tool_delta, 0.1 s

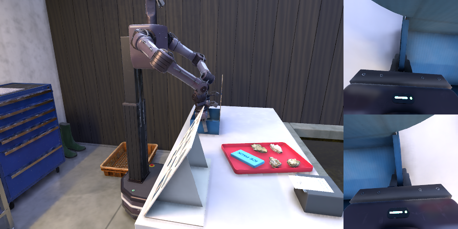R 199 512 1252, 22 98 -4, -22 1 -98, 9. L 256 512 1506, 21 98 -5, -22 0 -98, 9. Base. Camera 1342, -1 31 95, 100 2 0

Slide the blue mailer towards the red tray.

R500527500500500501497 L501528500500500501497 B500500500
